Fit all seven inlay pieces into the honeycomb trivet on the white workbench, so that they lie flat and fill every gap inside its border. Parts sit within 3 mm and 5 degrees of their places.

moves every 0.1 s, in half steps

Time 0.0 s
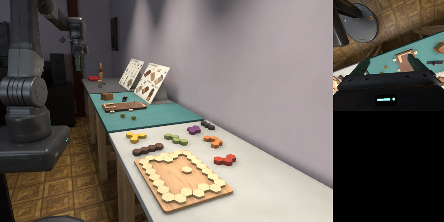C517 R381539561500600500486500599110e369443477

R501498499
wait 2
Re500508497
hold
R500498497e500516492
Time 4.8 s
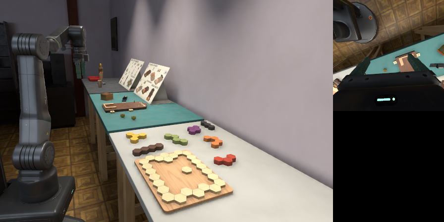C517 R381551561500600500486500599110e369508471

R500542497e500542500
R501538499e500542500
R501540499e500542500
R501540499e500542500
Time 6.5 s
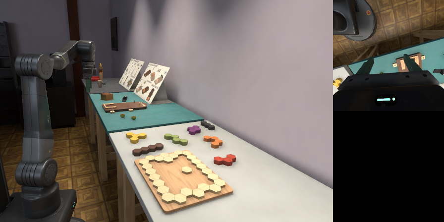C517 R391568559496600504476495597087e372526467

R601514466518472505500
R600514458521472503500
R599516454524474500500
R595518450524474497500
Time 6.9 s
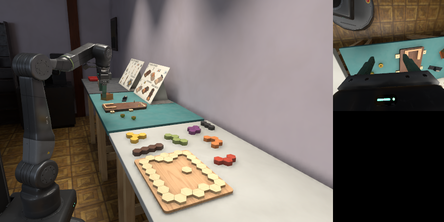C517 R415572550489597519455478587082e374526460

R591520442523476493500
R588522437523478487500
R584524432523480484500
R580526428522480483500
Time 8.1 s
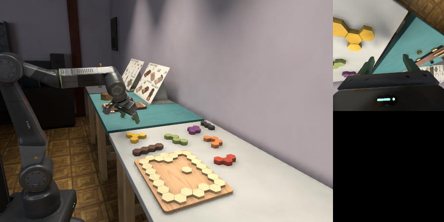C517 R461591500520580556417483553082e361525445

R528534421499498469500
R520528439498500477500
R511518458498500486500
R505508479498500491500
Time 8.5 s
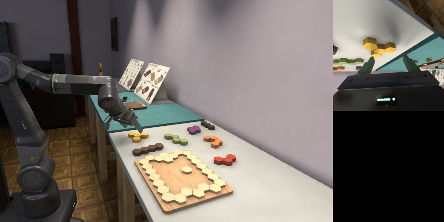C517 R466597487533576557415498552082e357526446

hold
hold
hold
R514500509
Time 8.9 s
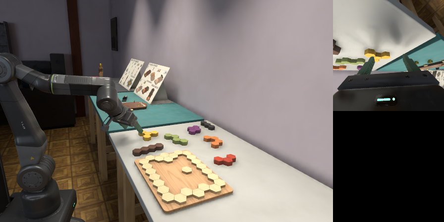C517 R466597486534575556415500552082e356526446

R530500519
R544504525500502500500
R548504527
R541508525
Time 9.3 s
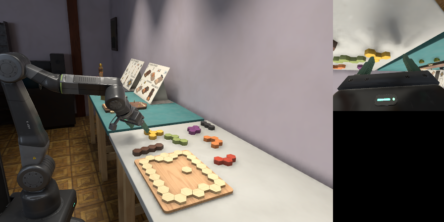C517 R474598491535576556415500553082e365525448

R530512519
R517516509
R506518503
R500516500
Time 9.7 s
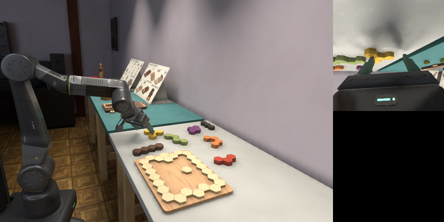C517 R479601493535575556415500553082e371525449

R499514499
R499514499500502503460
R499512499498502504460
R499512499500500506460
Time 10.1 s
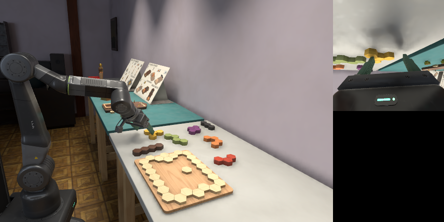C517 R479601493537575555415502553082e370525449

hold
R497514503500500506460
R496514504500500506460
R496512504500500506460
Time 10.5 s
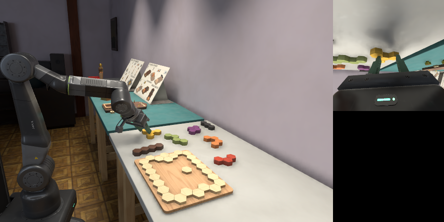C517 R479601493537575555416502554043e370525449

R496512504501500507460
R496514504501500507464
hold
R494512503500498503500
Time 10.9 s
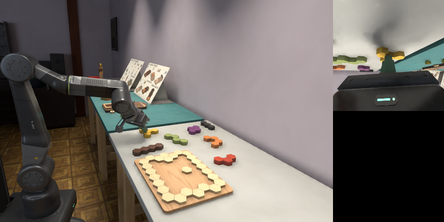C517 R479601493536575555416501554000e371525449

R494500503
R497486500498500504500
R505468490500506503500
R511458479500514500500
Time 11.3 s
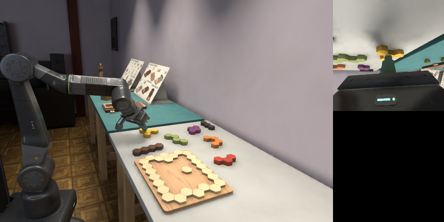C517 R479598492536576555416500555000e370525449

R519464464500522500500
R528474453500528500500
R531486445500534500500
R533496441500538500500
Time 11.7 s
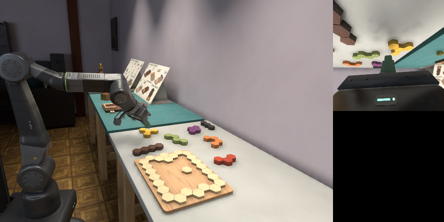C517 R484592483546576546429500570000e367525448

R534500439500538500500
R534500439500538500500
R533500438500538500500
R533500438499538499500
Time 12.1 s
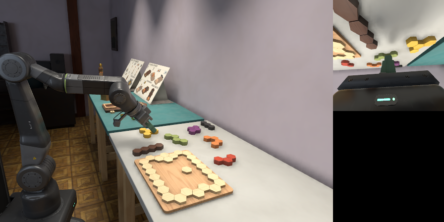C517 R491592471556576534449499586000e368525449

R533500438499538499500
R533500438500538500500
R532500436500538500500
R530500438500538500500
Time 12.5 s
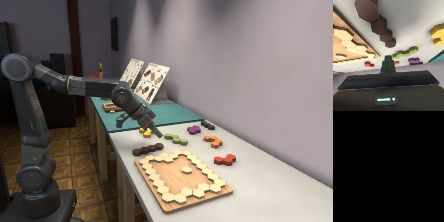C517 R499592456564576515478499598000e372525449

R530500438499538499500
R532500436499538499500
R530498438499538499500
R530500438500538500500
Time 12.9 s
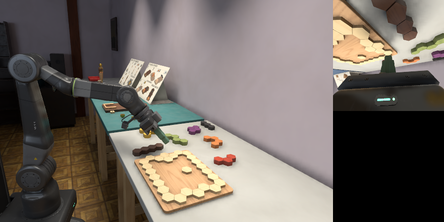C517 R506592442565576496506500600000e378525450

R529500436500538500500
R527500438500538500500
R526500439499538499500
R526504439499538499500
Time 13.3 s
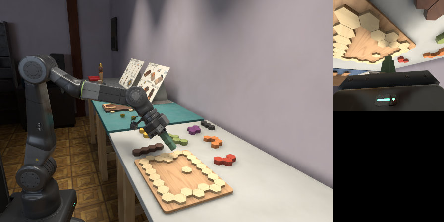C517 R511592431562576480530500595000e387526450

R524508443500536500500
R521512449500532500500
R516512461499524499500
R510512475499516499500
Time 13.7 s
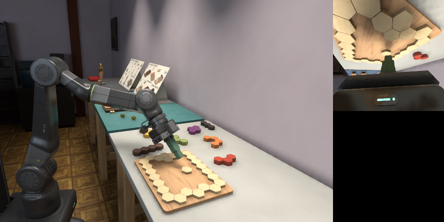C517 R517595418555576464555500584000e396528450

R503506489
R500500497500502500500
R497498500
hold
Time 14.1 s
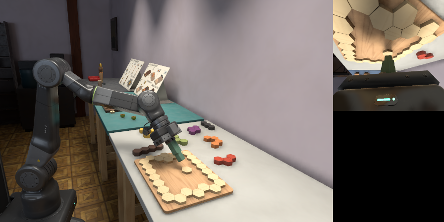C517 R517596416554576462558500582000e398529450

hold
hold
hold
R499496501
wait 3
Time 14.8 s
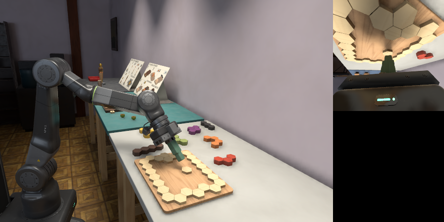C517 R517595417554576462557500582000e398529450

R497492500500500500540
R497486503500500500540
R491484517500496500540
R484488533500494500540
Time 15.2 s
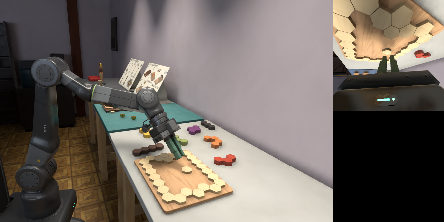C517 R516593419554576463556500583021e396528450

R474492555500490500540
R466496573500484500540
R460496587500482500532
R457498593500480500500
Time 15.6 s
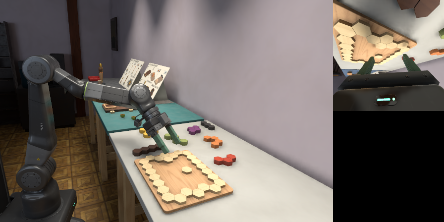C517 R509592435558575469546500589082e388526452

R457500595500480500500
R457500595500480500500
R455500597500480500500
R457500595500480500500
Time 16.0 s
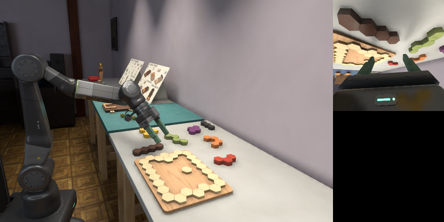C517 R500592456562575478533501595082e378525452

R457500595503480500500
R457500595503480500500
R457502595500480500500
R458504594500480500500
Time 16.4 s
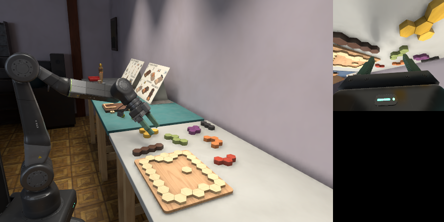C517 R492592474565575486520500598082e372525450

R461510589501482501500
R465514577501484501500
R473516559500488500500
R482514540500492500500
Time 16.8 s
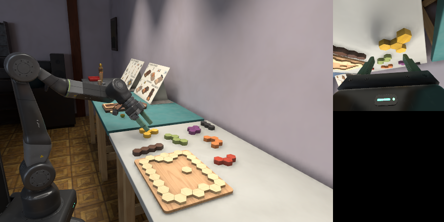C517 R484596492566575494509501600082e371525450

R492508521
R498502507503498500500
hold
hold
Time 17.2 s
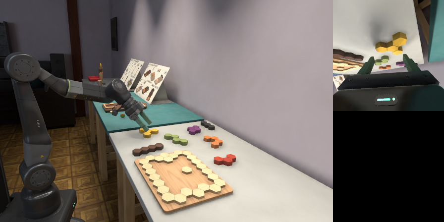C517 R483596493566575496507500600082e371525450

hold
hold
R500500497
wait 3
R501510499
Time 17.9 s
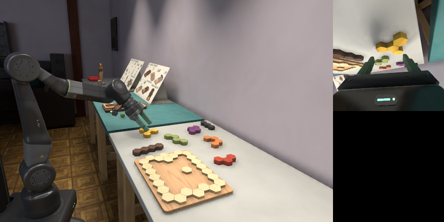C517 R483596493566575496507500600082e371525450

R500520497
R499526499497500500500
R500524500
R500520500
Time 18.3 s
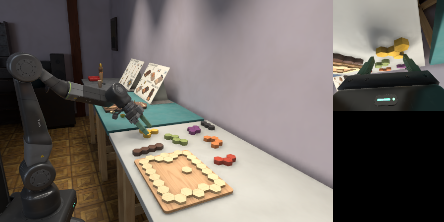C517 R483601493566575495507501600082e372525451

R499512499
R500506500
hold
hold
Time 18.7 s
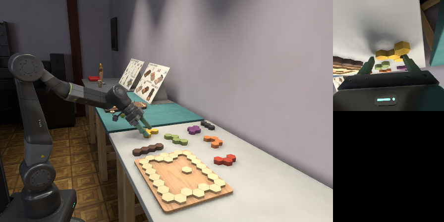C517 R483603493566575495507501600082e373525452

R499498499500500500460
R499498499500500500460
R499498499500500500460
R500500500
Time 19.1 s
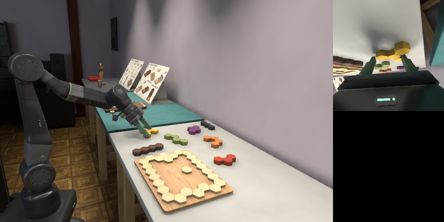C517 R483603493566575495507501600067e373525451

R500500500500500500460
R500500500500500500490
R500498500500500500490
R500486500500500500490
R500472497
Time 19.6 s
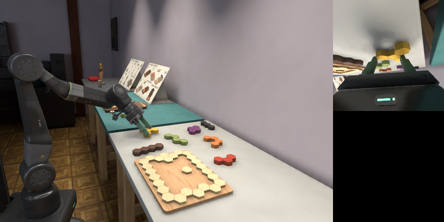C517 R483601493566575495507501600066e373525451

R507460483501498499500
R513458467500496500500
R521464446500492500500
R528474429500488500500
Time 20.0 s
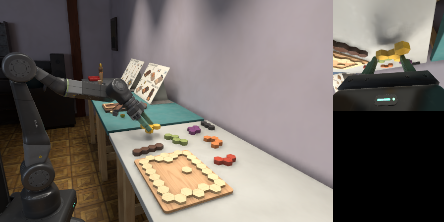C517 R487593484566575498502500600066e369525448

R533486417500486500500
R536494411500484500500
R537498410500484500500
R537500407500484500500
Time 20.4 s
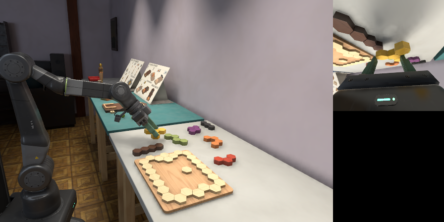C517 R495592465566575507490499600066e368525448

R536500408499484499500
R537498410499484499500
R537498410499484501500
R536500408499484501500
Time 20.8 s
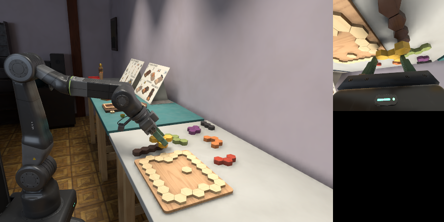C517 R503592446564575515478500598066e375525449

R534500410499484499500
R536500411499484499500
R537502410500484500500
R536504411500484500500
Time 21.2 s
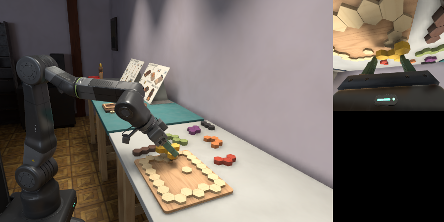C517 R511593426562575522467499594066e387526446

R533508417500486500500
R528510426499488499500
R520512444499490499500
R512510462500494500500
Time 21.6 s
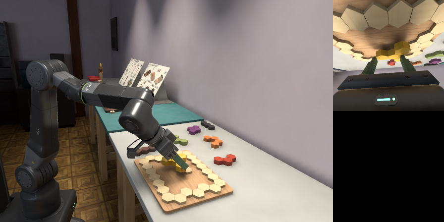C517 R516595412561575528459500591066e400529439

R505506482
hold
hold
hold
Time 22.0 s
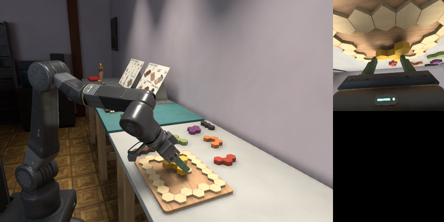C517 R517596410560575528458500591066e402530438

hold
R497498503
hold
R498498504
hold
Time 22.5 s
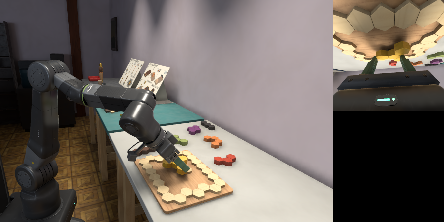C517 R517596411560575528458500591066e401530438

hold
hold
R497498500499498499500
R497502500497498500500
R496504501
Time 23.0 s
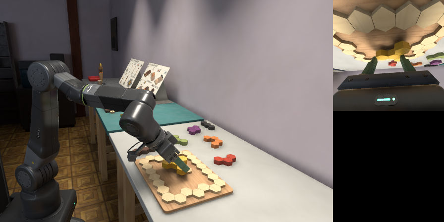C517 R517596411560575528458501591066e401530438

R496508501
R497508500
R499510501
R499510501
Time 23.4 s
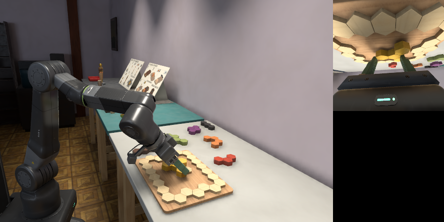C517 R517598411560575528458501591066e402530438

R499510501
R499508501
hold
hold
R499500501500500500510
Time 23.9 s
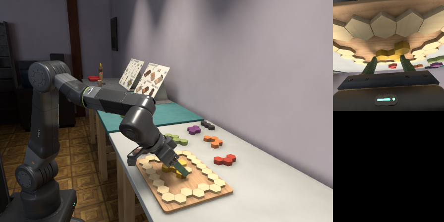C517 R517600411560575527458501591066e402530438

R499498501
hold
hold
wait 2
R499494501
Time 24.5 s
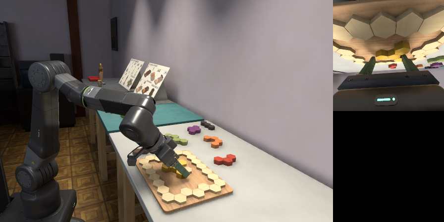C517 R517600411560575528458501591076e402530438

R499490501
R499480501
R498472504499498499506
R498470518499494499500
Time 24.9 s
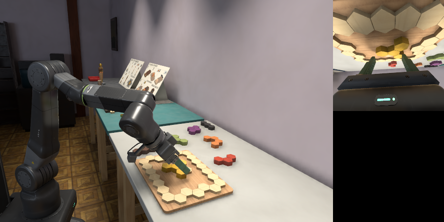C517 R517596411560575528457501590076e401530438

R495476539500488500500
R495484566500482500500
R493490587500476500500
R493494603501470499500
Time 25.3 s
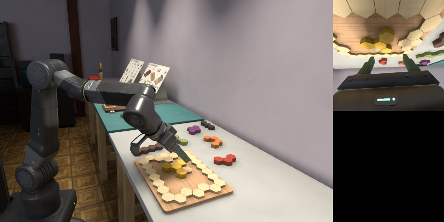C517 R516593424556575535446501584082e399529441

R492498610503468500500
R490500611503468500500
R490498611501466499500
R492498610500466500500
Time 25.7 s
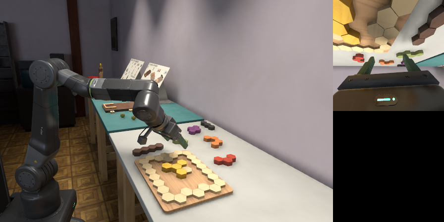C517 R514592448547574548427501569082e399529445

R490498611501468501500
R490500611503468500500
R490504609501468499500
R491510600501470499500
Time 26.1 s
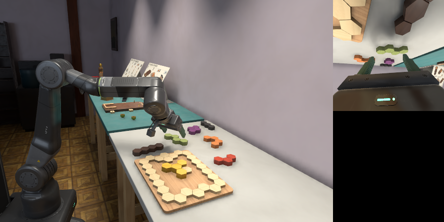C517 R513593471533574558413500549082e402530449

R490512587503472500500
R492514566503480500500
R496512544501486499500
R496506522
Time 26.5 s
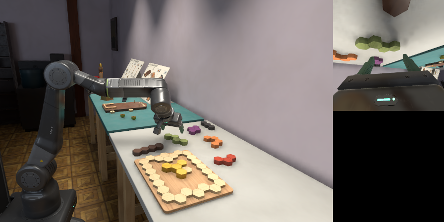C517 R511596486524573564406500535082e406531453

hold
hold
hold
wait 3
R497498497
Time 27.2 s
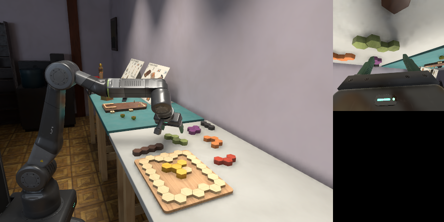C517 R511596487523573564406500534082e406531453

hold
hold
hold
R499510501
R497520503
